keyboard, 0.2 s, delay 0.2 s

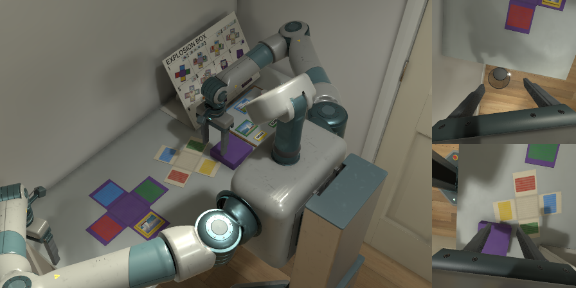R -8 1354 1262, 0 100 0, -77 0 63, 72. L -519 1312 799, 0 100 0, 94 0 -34, 110. Base. Camera 1431, 0 73 68, 100 0 0

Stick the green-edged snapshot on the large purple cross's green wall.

R> d32 w42
